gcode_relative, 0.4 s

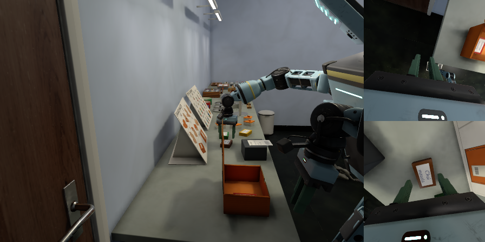R 500 -545 62, 0 0 -100, 96 -26 0, 66. L 372 332 201, 27 -1 -96, -5 -100 0, 22. Base. Camera 558 873 552, 14 -95 -27, -99 -13 -4

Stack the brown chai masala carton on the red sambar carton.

T1 G91 G1 X0.7 Y-1.2 Z-38.2 A0.1 B0.2 C0.4 S58.0
